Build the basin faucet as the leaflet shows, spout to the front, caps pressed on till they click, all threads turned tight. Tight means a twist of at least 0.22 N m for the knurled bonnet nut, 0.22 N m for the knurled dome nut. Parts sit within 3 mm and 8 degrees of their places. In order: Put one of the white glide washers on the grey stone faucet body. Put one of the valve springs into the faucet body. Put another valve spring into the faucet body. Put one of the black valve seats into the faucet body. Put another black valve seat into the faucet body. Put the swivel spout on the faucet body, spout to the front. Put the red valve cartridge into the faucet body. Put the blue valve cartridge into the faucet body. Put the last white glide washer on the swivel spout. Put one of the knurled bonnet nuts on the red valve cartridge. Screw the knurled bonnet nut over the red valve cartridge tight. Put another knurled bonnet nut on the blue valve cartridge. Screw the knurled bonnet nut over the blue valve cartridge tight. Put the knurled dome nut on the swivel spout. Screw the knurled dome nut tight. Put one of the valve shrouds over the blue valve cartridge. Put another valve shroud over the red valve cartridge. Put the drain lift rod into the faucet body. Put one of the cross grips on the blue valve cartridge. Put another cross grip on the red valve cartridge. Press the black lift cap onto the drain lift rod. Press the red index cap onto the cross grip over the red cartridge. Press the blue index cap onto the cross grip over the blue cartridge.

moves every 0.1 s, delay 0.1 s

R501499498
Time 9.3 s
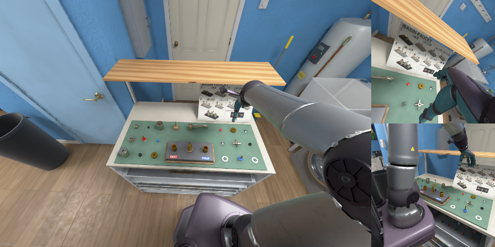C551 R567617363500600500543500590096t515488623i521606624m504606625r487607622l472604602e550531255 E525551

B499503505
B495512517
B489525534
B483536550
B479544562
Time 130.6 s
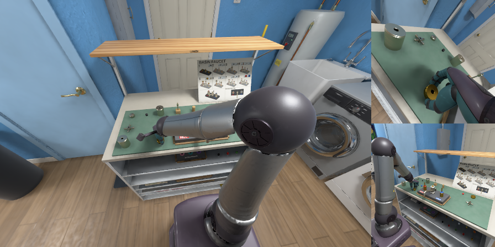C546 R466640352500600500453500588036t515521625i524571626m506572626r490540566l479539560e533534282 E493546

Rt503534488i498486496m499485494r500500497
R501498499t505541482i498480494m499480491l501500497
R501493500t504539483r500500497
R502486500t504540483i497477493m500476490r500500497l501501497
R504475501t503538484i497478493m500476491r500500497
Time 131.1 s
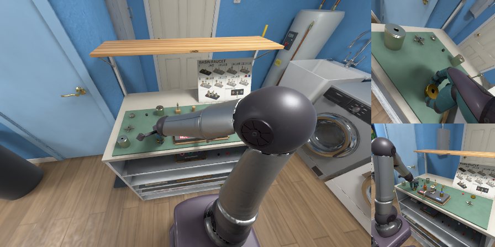C546 R466639352500600500453500588032t516525624i524571625m505573625r490540563l479539557e533534282 E493546

R508465502t502535486i497480494m500478492r500500497l500500498
R517456505500499500500t501529490i498485496m501484495r500501497l500500498
R525451509500497500500t501527491i498486497m501485495l500500498
R534451513500496500500t501524492i498487497m500486495r500501498l500501498
R540453516500496501500t501522494i498488497m500487496r500501498l500501498
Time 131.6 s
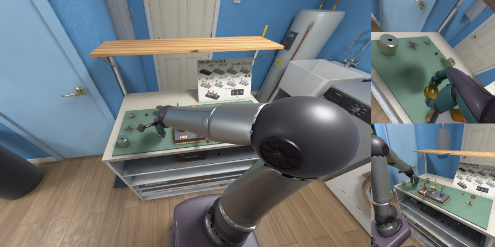C546 R471626354500600500453500588032t515524624i524570625m506572625r490541558l479540553e536532271 E493546

R545458518500495501500t501520495i498489498
R547463519500495501500r499501499l500501499
R546474518500495500500t501522494r499501499
R542486516500495500500i498491497
R532497513
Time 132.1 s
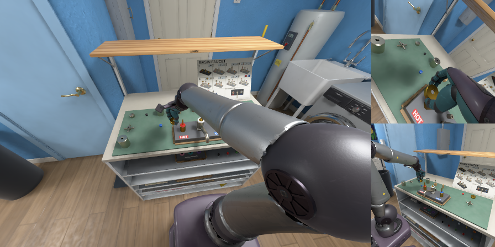C546 R488609362500600500448500585033t515522624i524570626m506571625r490542556l478542551e534532261 E493546

R522503509t502524493i498490497r500501500
R512504504t502527492i499488497m500486495
Rt503530490i498487496m499484494
Ri498486496
hold
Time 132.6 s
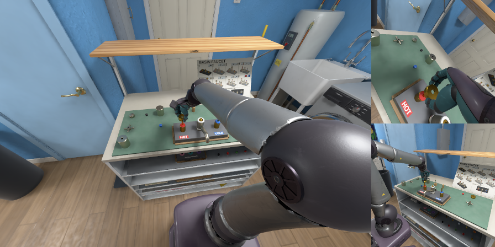C546 R497609365500600500445500584032t515523624i524570625m506571625r490543556l478542551e535532262 E493546

Rt503530490
R501499500
R501501500t502529491i498487497
R501505499
R501509499t502527492i498488497m501485495
R501510499t502526492
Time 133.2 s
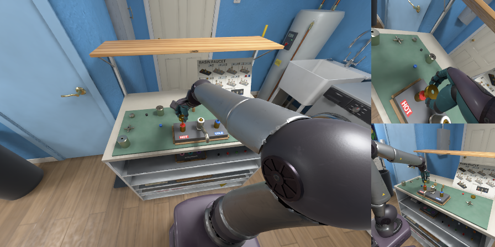C546 R497610365500600500445500584032t515523624i524570625m505571625r490543556l478542551e535532263 E493546

R501509499t502525492m500486495
R501507499t502525493i499489497
R501506499t502524493
R501506500
R501505499
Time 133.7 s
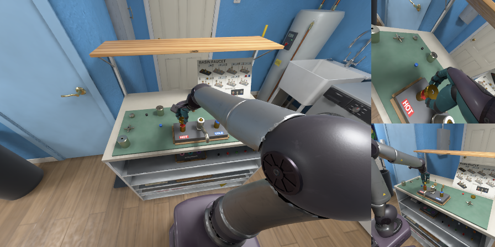C546 R497614365500600500445500584032t515523624i524570625m505571625r490543556l478542551e536532264 E493546

R501503499500499500500
hold
hold
hold
R501505500
R500510500
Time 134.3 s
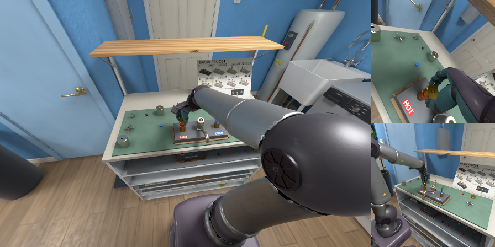C546 R497615365500600500444500583032t515523624i524570625m505571625r490543556l478542551e536532265 E493546

R500516500
R500516500
R501514499
R501510499500502500500
R501505499501511500500
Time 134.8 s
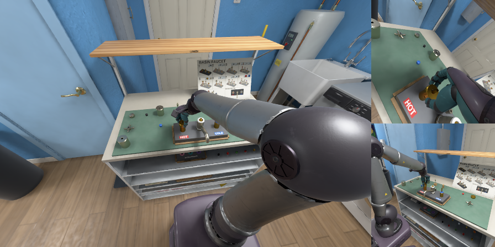C546 R497621365500600500444500583032t515523624i524570625m505571625r490543556l478542551e537532268 E493546

R501502500500521500500
R501501500500529500500t501526492i498489497
R501501500500533500500
R501501500500534500500t502527492i498488497m501485495
R501501500500535500500
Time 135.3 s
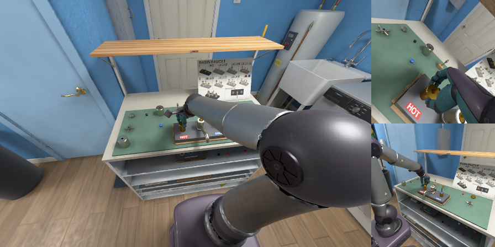C546 R497622366500600500469500595032t515523624i524570625m506571625r490543556l478542551e536532266 E493546

R501501500500536500500
R501501500500541500500
R502501501500548499500
R502501501500555499500
R502501501501560499500
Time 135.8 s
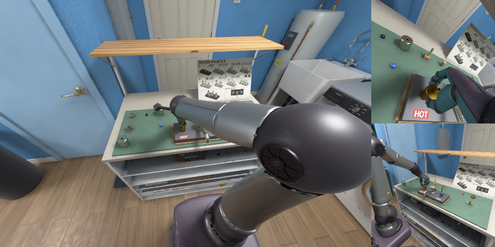C546 R497622366499600499522501597032t514523624i524570625m507572625r490543556l478542551e536532270 E493546

R502501501501563499500e487513557
R502501501500564499500
R503501501499564499500
R503500500499564500500
R503500499499565500500t505527492i498489497m499486495
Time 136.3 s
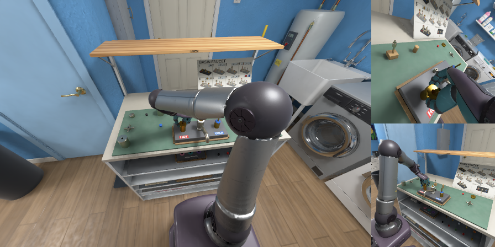C546 R497622367499600501589501546032t513523624i524569625m507571625r490543556l478542551e530536291 E493546

R503500499499565500500e482524545
R503500499499555499500
R502500499499536499500
hold
hold
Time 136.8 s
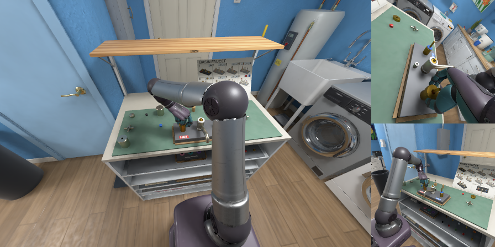C546 R498622366500600501594500467032t514523624i524569625m507571625r490543556l478542551e524545307 E493546

hold
hold
R501500499t504522494i498491498m499488496
R501500498t502509499i499497500m500495499
R501500498500499501500t500499500i500501500m500501500
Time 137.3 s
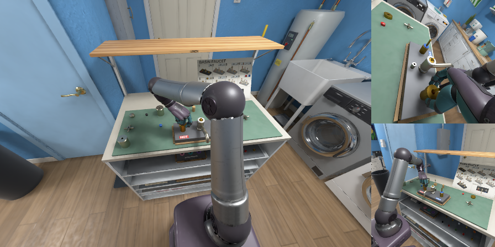C546 R498622366500600500593500462032t514522624i524569625m506571625r490543556l478542551e523545308 E493546

Rt499497500i500503500m501503500
R500501499500498500500t499496500i500505500m500505500
R500500499500494500500t500494500i500507500m500507500r500500503l500499501
R500500499500476500500t500496500i500505500m500503500r500499504l501498505
R501499499500454500500t501498500r500496505l500499504
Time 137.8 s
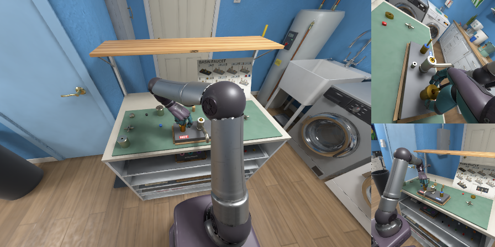C546 R498622366500600500594500465043t514517624i524575625m506577625r490543557l478541551e523545308 E493546

R501499498500437500500t501501500r500498505l501498504
R501498498500430500500r500501504l501498503e524476451
R500498498501427500500r500501503l501499503
R500498498501427500500r500500502
R500499498501427500500
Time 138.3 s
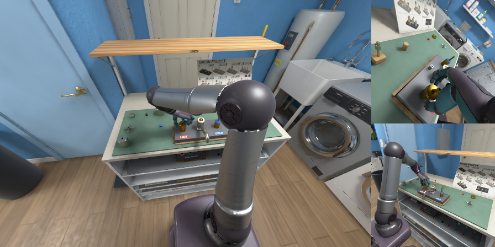C546 R498622366499600499591501542046t515516624i524578625m507578625r490541564l479538558e530537292 E493546

R501499497501430500500r500499501l500500501
R501499498501438500500
R501498498502449500500r500500501
R501498499502456500500
R502498500501461501500
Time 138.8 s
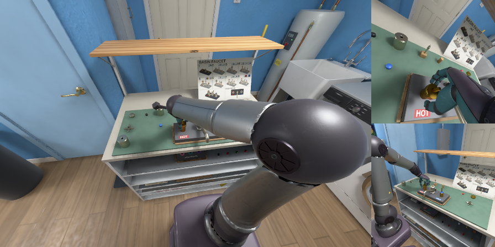C546 R497622366500600498519502598046t515516624i524578625m507578625r490540566l479538559e536532270 E493546

R502498500501463501500
R502498501501465501500
R502498501501466501500
R502498501501466500500
R502499500501462501500
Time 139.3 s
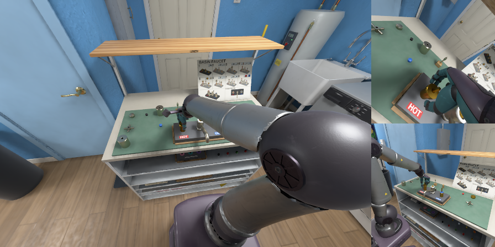C546 R497622365500600499467501594046t515516624i524578625m507578625r490540566l479539559e536532266 E493546

R501499500501457501500e515502522
R501499500501453501500
R501498500501445501500
R501498500500437501500
R501499500500430501500
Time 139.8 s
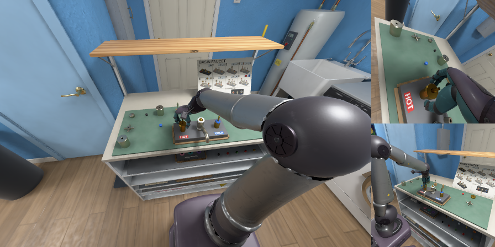C546 R498622366501600500419501559046t515516624i524578625m507578625r490540566l479539559e542533275 E493546

R502500500500428501500
R502500499500427500500
R502500499500428500500
R502500500499445500500
R502500500499468499500
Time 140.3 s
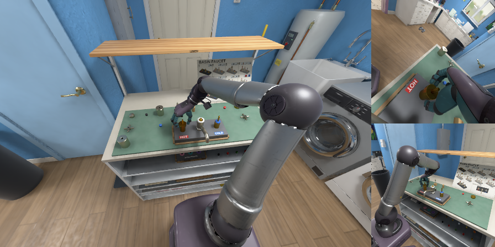C546 R497622365499600501407500464046t515516624i524578625m507578625r490540566l479539559e555543301 E493546

hold
R501500499500496499500
hold
hold
Rt500505500i500490500m500490500
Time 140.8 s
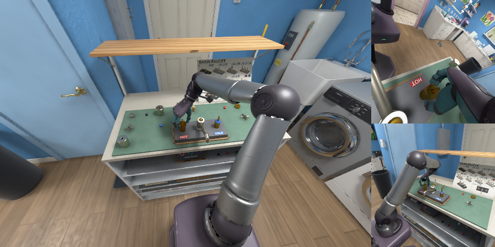C546 R498622366500600500421500439046t515516624i524578625m507578625r490540566l479539559e555548309 E493546

R501499499500501500500
R500499499500502500500t500505500i499495500m500495500
Rt500504500i499501500m500502499
R502500500500502500500t500508499i499494499m499494498
R501500499500505500500t502524493i498485496m499485495r500500497l500501498
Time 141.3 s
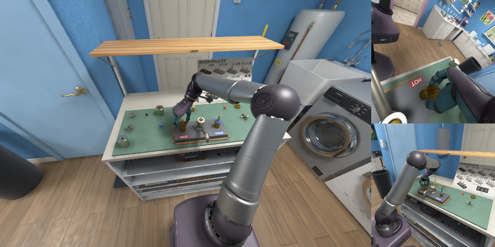C546 R498622366500600500420500440037t515521625i524572626m507573626r490540566l479539559e555548309 E493546

R501499499500524500500t504538485i497476493m499477491l501500497
R500499499500546500500t504539484i497477492m499477491r500500497l501501497
R500499499501563500500t504537485i498478493m499479492r500500497l501501497
R500499499501571500500t503534487i498480494m500481493r500500497
R501499499501573500500t503530489i498483495m501484494r500500497l500500498
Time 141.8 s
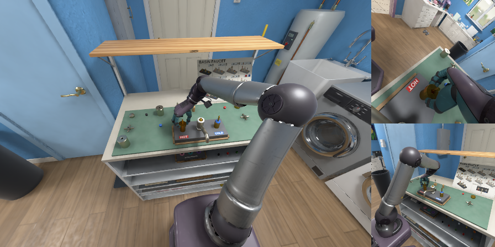C546 R497622365500600500403500476032t515523624i524570625m505570625r490540562l479540556e554542298 E493546

R501499499500572500500t502526491i497486496m500486495r500500497l500500498
R501499499501564501500t503523493i497488497m499488496l500501498
R501499499501555501500t503520495i498489498m499489497r500501497l500501498
R502499499501548500500t503519495i498490497m500490497
R501499499500543500500t502518496l500501499
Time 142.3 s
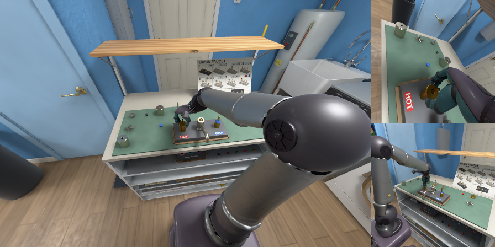C546 R497622366500600500425500566033t515522624i524570626m506571625r490541558l479541552e541532273 E493546

R501499499500539500500i498489497r499501499
R501499499500536500500t502523494i498486497m500487496
R501499499500534499500t502527492i498484496m500485495r500502499
R501499499500535499500
R501499499500536499500i498485496
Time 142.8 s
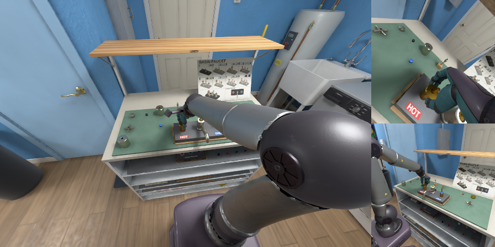C546 R497622366499600499472501596033t515522624i524570625m506571625r490542556l478542551e536532266 E493546

R501499499501538499500t503526492m500486495
R501499499501539499500t503525493i498486496
R501499500500547499500
R501499500500556499500t503524493
R501499500500565499500
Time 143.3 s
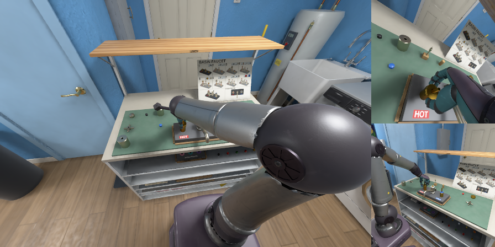C546 R497622366499600500525501597032t514523624i525570625m507571625r490543556l478542551e536532270 E493546

R501499500500570498500t503523494i497487497m499487496
R501499500500572498500
R501499500499573498500
R502499499499574499500m500488496
R501499499499573499500t504522494i499488497
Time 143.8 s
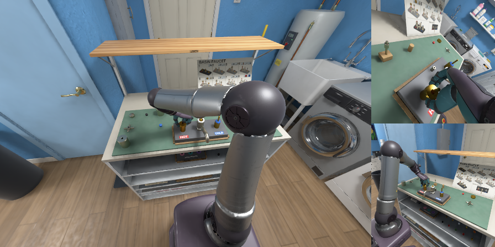C546 R497622366499600501594501534033t514522624i524569626m506570625r490543556l478542551e529537294 E493546

R501499499499559499500i499489497m500489497
R501499499499536499500
hold
R501499499499505500500
hold
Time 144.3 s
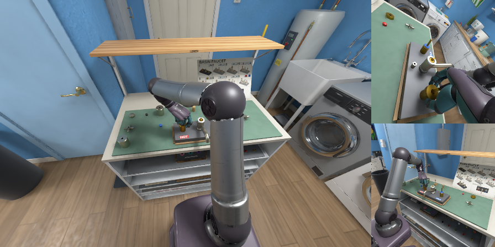C546 R498622366500600501593500463033t514522624i524569626m507571626r490543556l478542551e523545307 E493546

hold
Rt502515497i498492498m499492498
R501499500500499500500t501504499i500498499m500498499
Rt500499500i500501500m500501500
R501499499500498500500t500497500i500503500m501503500
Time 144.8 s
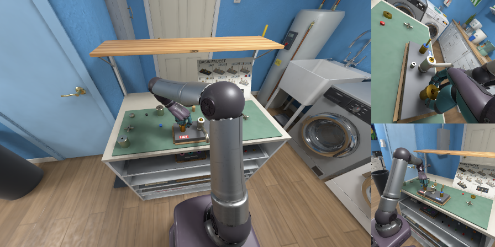C546 R498622366500600500593500462034t514521624i524570625m506571626r490543556l478542551e523545307 E493546

Rt500495500i500506500m500505500
R501499499500495500500t501494500i500508500m500506500r500500503l500498504
R500500499500476500500t501497500i500505500r500498506l500499503e507492489
R500500499500454500500m500501500r500498504l501498506
R500499499500437500500t500501500r500498505
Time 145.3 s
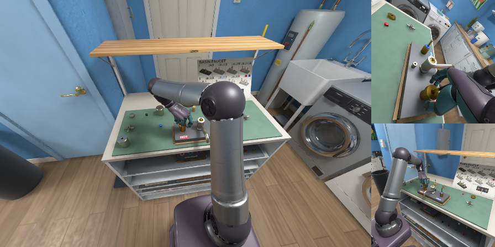C546 R498622366500600500595500470048t515515624i524578626m506578626r490543559l478540554e523544306 E493546

R501498498500430500500r500499505l501499504
R501498498500427500500i499499500l500500502
R501499498501427500500
R501499498501427500500l500500501
R501499497501430500500
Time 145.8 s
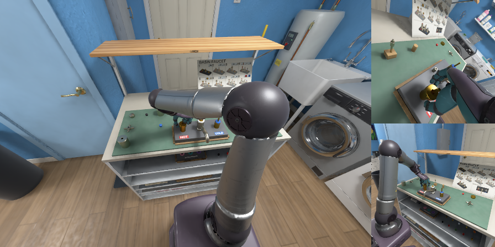C546 R497622366499600499580501560046t515516624i524577626m506578626r490540565l479539559e531535287 E493546

R501499497501438500500
R501499498501449500500
R501498499501456501500
R502498500501461501500
R502498501501463501500
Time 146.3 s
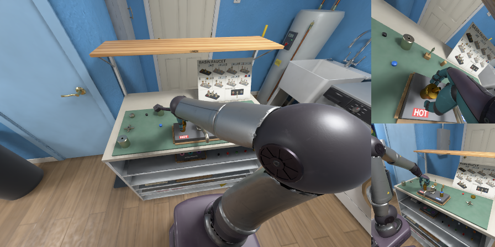C546 R497623365501600498507502600046t515516624i523577626m506578626r490541566l479539560e536532268 E493546

R502498501502465501500
R502499501501466501500
R502499500501466501500
R502499500501462500500
R501499500501457501500e515502522
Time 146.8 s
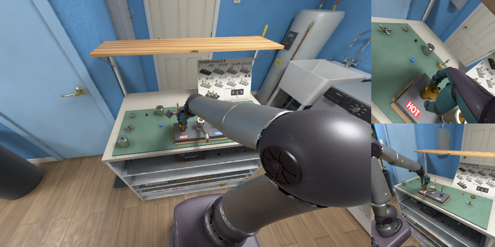C546 R497623365500600499458501591046t515516624i523577626m506578626r490541566l479539560e536532267 E493546

R501499500501453501500
R501498500500445501500
R501498500500437501500
R501499500500430501500
R502500500500428501500
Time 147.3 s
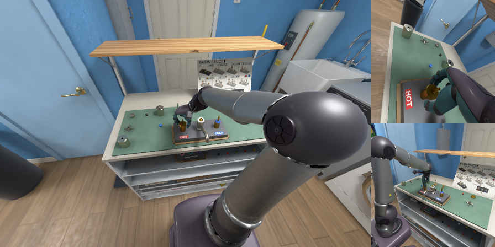C546 R497622365501600500410501543046t515516624i523577626m506578626r490541566l479539560e545534280 E493546

R503500500500427501500
R503500499500428500500
R502500500500445500500
R502500500499468499500
R501500499499487499500
